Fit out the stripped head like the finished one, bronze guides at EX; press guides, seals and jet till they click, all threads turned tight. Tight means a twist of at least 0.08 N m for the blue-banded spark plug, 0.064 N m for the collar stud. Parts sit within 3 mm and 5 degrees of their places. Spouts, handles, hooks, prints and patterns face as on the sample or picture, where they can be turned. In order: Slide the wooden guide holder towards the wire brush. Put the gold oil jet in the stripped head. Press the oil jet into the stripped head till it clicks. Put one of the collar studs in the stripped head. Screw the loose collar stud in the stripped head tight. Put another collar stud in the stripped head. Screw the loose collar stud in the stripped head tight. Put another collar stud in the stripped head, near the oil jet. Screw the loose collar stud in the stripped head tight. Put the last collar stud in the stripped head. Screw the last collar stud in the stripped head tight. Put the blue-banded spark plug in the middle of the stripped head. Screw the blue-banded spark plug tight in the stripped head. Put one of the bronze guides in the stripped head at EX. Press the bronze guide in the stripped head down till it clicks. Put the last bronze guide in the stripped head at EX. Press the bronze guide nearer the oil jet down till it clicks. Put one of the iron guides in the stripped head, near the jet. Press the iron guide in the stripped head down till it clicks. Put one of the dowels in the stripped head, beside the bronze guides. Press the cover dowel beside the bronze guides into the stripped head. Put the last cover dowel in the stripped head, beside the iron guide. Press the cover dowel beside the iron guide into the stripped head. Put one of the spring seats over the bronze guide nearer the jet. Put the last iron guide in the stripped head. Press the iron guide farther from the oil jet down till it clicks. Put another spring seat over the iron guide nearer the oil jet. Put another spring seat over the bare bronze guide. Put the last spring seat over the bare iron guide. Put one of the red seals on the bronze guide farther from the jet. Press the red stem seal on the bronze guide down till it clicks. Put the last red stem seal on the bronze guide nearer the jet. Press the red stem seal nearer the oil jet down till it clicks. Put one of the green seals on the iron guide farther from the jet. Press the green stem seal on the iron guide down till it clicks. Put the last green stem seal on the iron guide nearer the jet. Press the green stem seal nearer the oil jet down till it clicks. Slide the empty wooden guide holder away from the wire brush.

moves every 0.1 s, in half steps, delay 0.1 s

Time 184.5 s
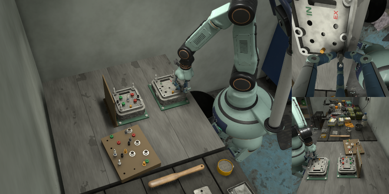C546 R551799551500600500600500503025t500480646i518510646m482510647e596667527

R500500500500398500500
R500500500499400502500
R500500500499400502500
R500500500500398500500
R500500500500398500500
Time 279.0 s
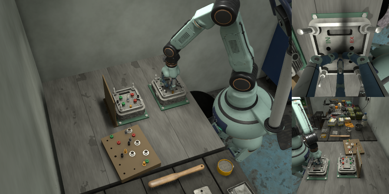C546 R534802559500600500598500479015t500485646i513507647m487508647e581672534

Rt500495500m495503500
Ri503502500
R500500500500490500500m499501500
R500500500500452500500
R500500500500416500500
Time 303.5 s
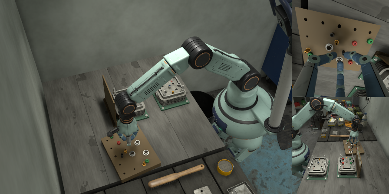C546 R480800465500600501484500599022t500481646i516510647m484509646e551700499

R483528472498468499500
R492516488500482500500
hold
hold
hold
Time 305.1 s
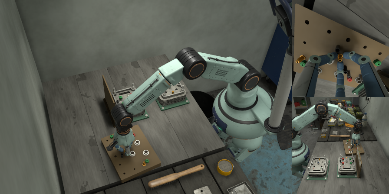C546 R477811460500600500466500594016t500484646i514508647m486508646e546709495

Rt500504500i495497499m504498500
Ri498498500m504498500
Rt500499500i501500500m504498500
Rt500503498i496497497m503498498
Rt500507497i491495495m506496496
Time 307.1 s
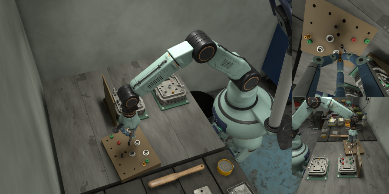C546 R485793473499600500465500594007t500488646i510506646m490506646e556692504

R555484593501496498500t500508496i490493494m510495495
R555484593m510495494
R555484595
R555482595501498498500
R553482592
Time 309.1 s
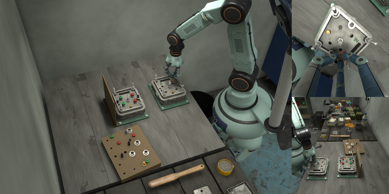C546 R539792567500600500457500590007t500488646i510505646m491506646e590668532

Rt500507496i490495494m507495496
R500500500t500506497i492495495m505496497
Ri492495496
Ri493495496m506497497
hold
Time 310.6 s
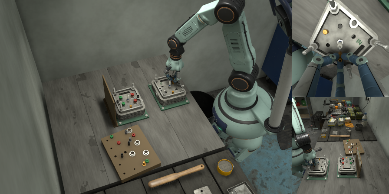C546 R539798567499600498457502590007t500488646i510506646m490506646e585670535

R500508500t500508496i490494494m509495495
R500518500t500509496i489493494m510494495
R500518500i489493493
R500512500
R500508500
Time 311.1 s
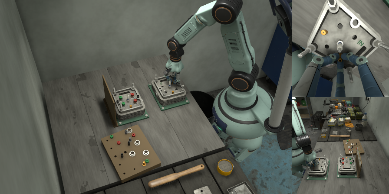C546 R539801567499600498457502590007t500488646i510506646m490506646e583671536

R500508500t500507497i492495496m508496496
Rt500502499i497498499m503499499
Rt500499500i501501500m499501500
Rt500497500i503502500m497502500
Rt500497500
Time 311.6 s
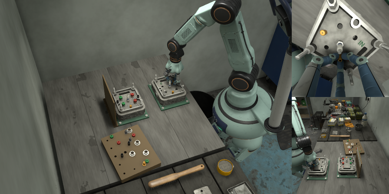C546 R539802567499600498457501590009t500487647i511506647m489506646e582671537

Rm498501500
Ri502501500
hold
R500498500
R500488500m499501500
R500478500501500498500t500499500
R500476500503500499500
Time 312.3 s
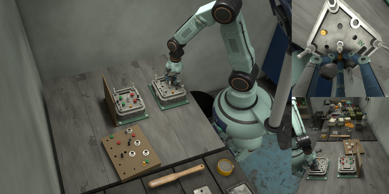C546 R539801567499600498457502590015t500484647i514508646m487508646e583671536

R498478499504500500500
R500488500
hold
hold
Rt500505500i496498500m504498500
hold
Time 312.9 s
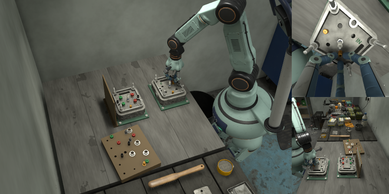C546 R539797567500600500457500590016t500484647i514508646m486508646e586670534

Rt500505500i496497500m504498500
Rt500505500i496497500m504497500
Rt500505500i496497500m504497500
Rt500505500i495498500m504497500
Rt500505500i495498500m504497500
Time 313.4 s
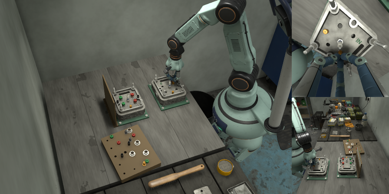C546 R539797567500600500457500590002t500492647i508504647m492505647e586670534

R500504500t500502499i498499499m502499499
R500508500t500505498i494496497m506497497
R498512499t500506497i493496496m506496496
R498514499m506496497
R500518500t500507497i491495495m509495496
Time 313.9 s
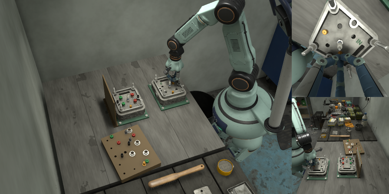C546 R539798567500600500457500590000t500495647i506504647m494504647e585670535

R502524501t500507496i490494494m510494494
R500528500t500508496i490493494m510494494
R500532500t500509496i489493493m511493493
Rt500510496i488492493m512493493
Rt500510495i487491492m514492492
Rt500511494i486490491m514491491
Rt500512494i485490490m515490490
R499528502t500513493i484489489m516490489
R499500502
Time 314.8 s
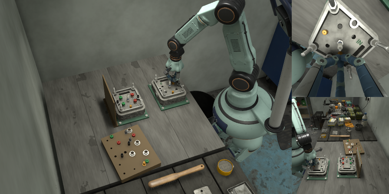C546 R539799567499600500457499590000t500496646i505504646m494504646e585670535

R500468500
R500438496500494500500t500512494i486491491m514490491
R498428484500490500500t500509495i489492493m512492493
R487452458500484500500t500505497i494495495m507495495
R476480432498480499500t500496499i502500498m499500498
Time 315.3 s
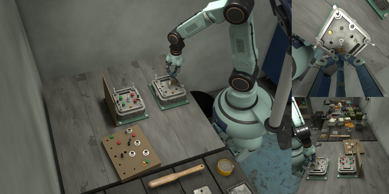C546 R539787565500600500452499588000t500494647i505504647m494504647e593668530

R470498413499478497500t500490500i508504500m493504500
R468504401500478500500t500490500i508504500m492504500
R467506399499478502500
R469508399498478499500
R467510399498478499500i502501500
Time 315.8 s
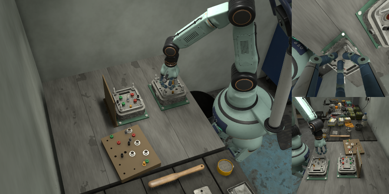C546 R530786539500600501435499576016t500484647i513508646m486508646e595667526

R467512400497478501500
R468516401497478501500
R469518399498478499500
R467518400498480499500
R467518400497478501500
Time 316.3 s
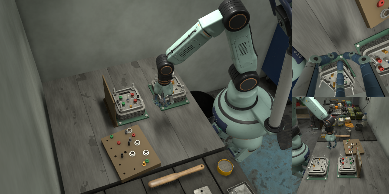C546 R521790512501600501420500561018t500483647i514509646m485508646e586670522

R467518400497478501500
R467518400497478501500
R467518400497478501500
R467518400498478499500
R467518400498478499500
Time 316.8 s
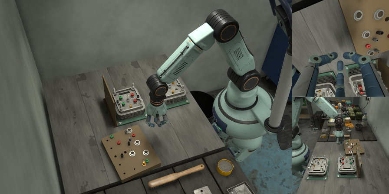C546 R512795484500600500410500543018t500483647i514509646m485508646e575677512

R467520400499478502500
R468520401499478502500
R468518401497480501500
R470520404497478501500
R471522411497480501500
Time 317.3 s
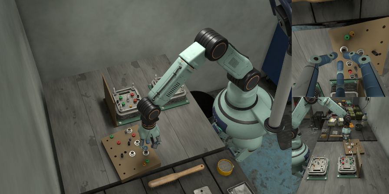C546 R503799456500600501403500523018t500483647i514509646m485508646e564688498

R478522431498486499500
R486522455
R493514480499498502500
hold
hold
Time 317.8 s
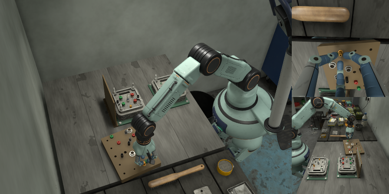C546 R499804443500600500401500514018t500483647i514509646m485508646e558699489

hold
R500500500
R500508500
R498524499
R498532499
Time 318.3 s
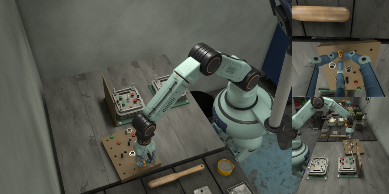C546 R499806443500600500401500514018t500483647i514509646m485508646e558699489

R500528500
R502518501
R500508500
hold
hold
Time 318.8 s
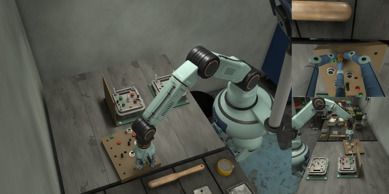C546 R499811443500600500401500514018t500483647i514509646m485508646e556701487

Rt500505500i496498500m504498500
hold
Rt500505500i496497500m504498500
Rt500505500i496497500m504498500
Rt500500499i496497500m504498500
Rt500503498i497498498m503499498
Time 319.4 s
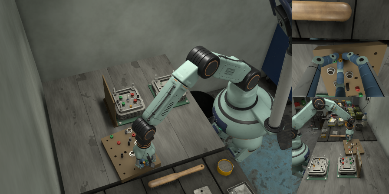C546 R499811443500600500401500514009t500488648i511506647m489506647e556701487

Rt500506497i493496496m506496496
Rt500510495i490494493m510494493
hold
Ri490494494
hold
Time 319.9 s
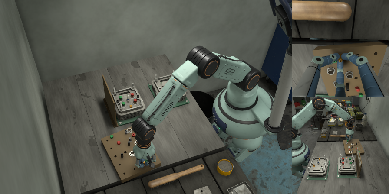C546 R499811443500600500401500514007t500489646i510506646m490506646e556701487

hold
R500482500
R499464502
R501450507
R508444518
R517448548500498500500
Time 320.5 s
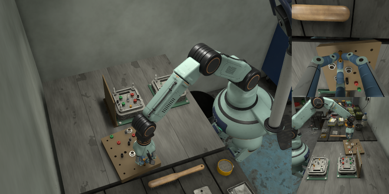C546 R499804444500600500401500514007t500489646i510506646m490506646e558698489

R529460578
R537472595
R540482600501498498500
R538490599
R540490600
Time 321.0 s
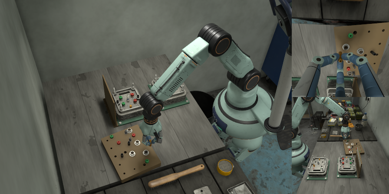C546 R507794464500600500401500513007t500489646i510506646m490506646e568683502

R540490600500498500500
R539490602
R538490599503498499500
R540490600
R540490600
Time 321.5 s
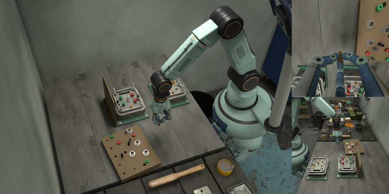C546 R518792492500600499401500511007t500489646i510506646m490506646e580673515

R539490602501498498500
R538490599
R538490599
R538490599502498501500
R537490601
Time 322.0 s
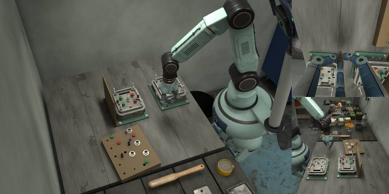C546 R529789520500600499401500510007t500489646i510506646m490506646e592668523

R537490601
R537490601503498499500
R537492597
R534496587
R523512561
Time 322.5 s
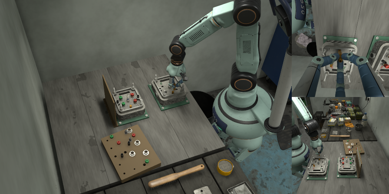C546 R540787547499600499400500508007t500489646i510506646m490506646e600666526

R512532535501498498500t500508497i490493494
R503544514
R499544504
R500526500
R500508500502500501500
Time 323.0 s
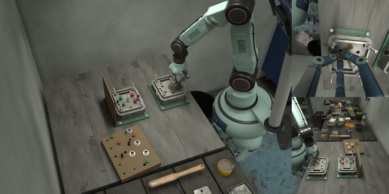C546 R543795556500600499400500507007t500489647i510506646m490505646e593667529

R500500500
hold
R500500500
R500502500498500495500
R500504500497500492500
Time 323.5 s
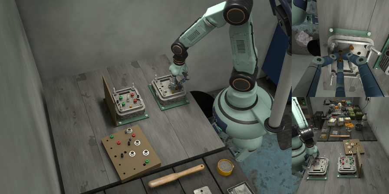C546 R543796556500600500400500507007t500489647i510506646m490505646e592668529

R500506500
R500506500
R500506500
R500506500
hold
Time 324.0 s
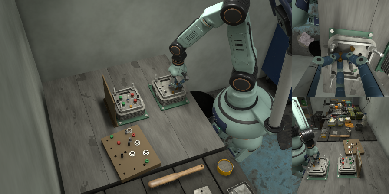C546 R543798556503600499400503507007t500489647i510506646m490505646e589668531

hold
hold
R500510500t500512493i486491491m513493492
R500518500t500513493i485490490m514492492
R500518500m514492491
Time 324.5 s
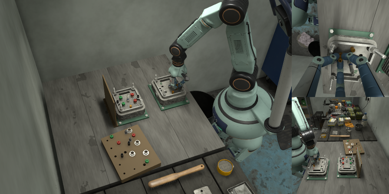C546 R543800556503600499400503507006t500489646i510506646m490506646e588669531

R500512500
R500510500
R500508500t500509495i489492493m511494494
Rt500503498i496497498m504498498
Rt500499500i501501500m499501500
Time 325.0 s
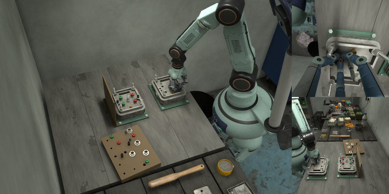C546 R543803556503600499400504507006t500489646i510506646m490506646e585670532

Rt500497500i503502500m497502500
Rt500497500
Rm498501500
Rt500498500m499500500
R500488500i501501500m499500500
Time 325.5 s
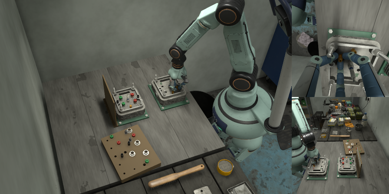C546 R543803556503600499400503507014t500485647i513507646m487507646e585670532

R500478500501500503500
R500476500502500505500m499501501
R500478500502500505500
R500486500
Ri501500500
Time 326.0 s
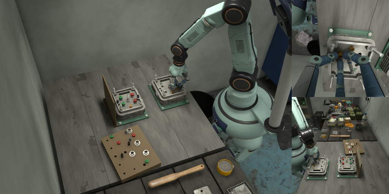C546 R543797556500600500400500507016t500484647i513508646m486508647e591668530

hold
Rt500505500i497498501m505497500
hold
Rt500505500i496498500m505497500
Rt500505500i495497500m505497500
Rt500505500i495497500m505497500
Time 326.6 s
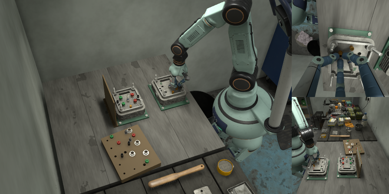C546 R543797556500600500400500507008t500489647i511507647m490506647e591668530

Rt500505500i495497500m505497500
Rm503498499
R500504500t500505497i494496496m507496496
R500508500t500505497i493496496m507496496
R500512500m507496496
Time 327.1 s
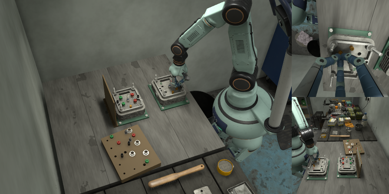C546 R543797556500600500400500507000t500493647i507504648m493504648e591668530

R500514500t500505498
R500518500t500506497i492495495m509495495
R500524500t500507497i491495495m510494495
R500528500t500508496i490494494m511493494
R502532501t500509496i489493493m512492493
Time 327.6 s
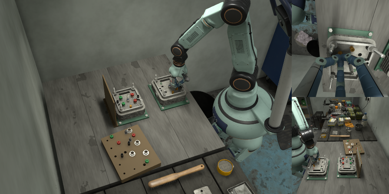C546 R543799556500600500400500507000t500494646i506504646m495504647e590668530

Ri488492493m513491492
Rt500510495i486491492m513491491
Rt500511495i485491491m514490491
Rt500512494i484490490m515490490
R500526500m516489489
R500498500i483489489
R499468497t500513493
R490442487t500513493m517488488
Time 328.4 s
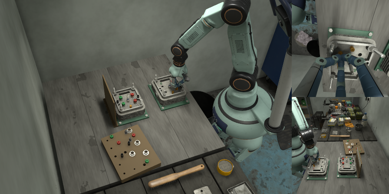C546 R543798556500600500400500507000t500495646i505504646m496505647e590668530

R481436473i484490489m516488488
R461454448500504500500t500508495i489493492m511492492
R443478428500508500500t500497498i500500497m499499497
R434494418500512500500t500490500i507504500m492504499
R435502414498516499500t500490501i508505501m491504500
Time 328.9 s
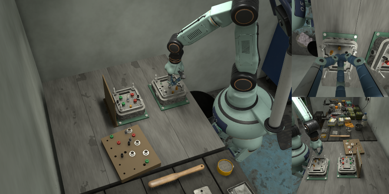C546 R535786546500600501401500510000t500493646i507504646m494504647e597666526

R437510415498518499500i507504501
R435514416499518502500
R435518416499518502500t500499500
R437522416497518501500
R435524416497518501500
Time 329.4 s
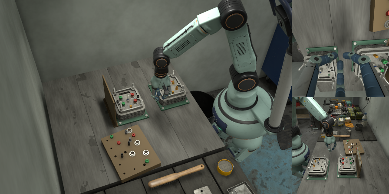C546 R517788522500600501403500526017t500483647i514508646m486508647e584671523

R435524416499518502500
R435524416499518502500
R437524416499518502500
R437524416497518501500
R435524416497518501500
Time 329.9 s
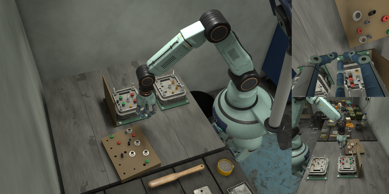C546 R499794499500600501409500542017t500483647i515508646m486508647e567681515

R438526419500518500500
R442530425500516500500
R458532444499512502500
R473530465
R488518487
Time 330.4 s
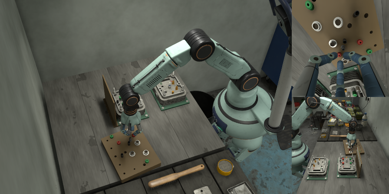C546 R484802478501600501417500556017t500483647i515508646m486508647e553695505

R497506497
R500500500
hold
R500504500
R499516502
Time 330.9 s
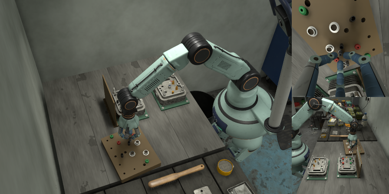C546 R482804476500600500417500556017t500483647i515508646m486508647e551697504

R499530502
R500532500
R500526500
R500514500
hold
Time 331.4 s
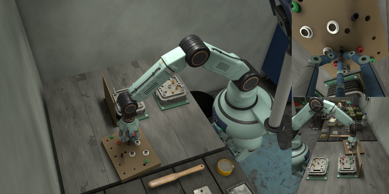C546 R482810476500600500417500556017t500483647i515508646m486508647e549700503

hold
Rt500505500i496498500m505498500
hold
Rt500505500i496498500m505497500
Rt500503500i496498500m505497500
Rt500501499i499500500m501499499
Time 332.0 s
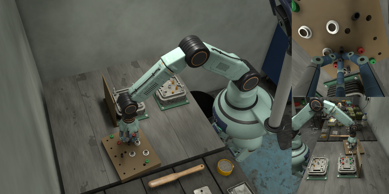C546 R482811476500600500417500556010t500487647i512507647m489507647e549700503

Rt500505498i496497498m505497497
Rt500508496i492495495m509494494
Rt500510495i489493493m512493493
hold
Ri490494494
